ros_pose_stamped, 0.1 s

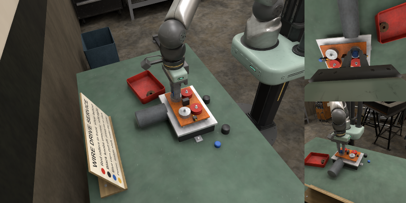R 542 225 99, 0 1 -100, 0 -100 -1, 24. Camera 727 765 648, -13 -69 -71, -95 30 -12
pose: {position: {x: 0.5416, y: 0.2252, z: 0.0988}, orientation: {x: -1.000, y: 0.001, z: 0.000, w: 0.003}}
gripper: {position: 0.0237}

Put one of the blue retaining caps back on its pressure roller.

pose: {position: {x: 0.5415, y: 0.2251, z: 0.0987}, orientation: {x: -1.000, y: 0.002, z: 0.000, w: 0.002}}
gripper: {position: 0.0340}
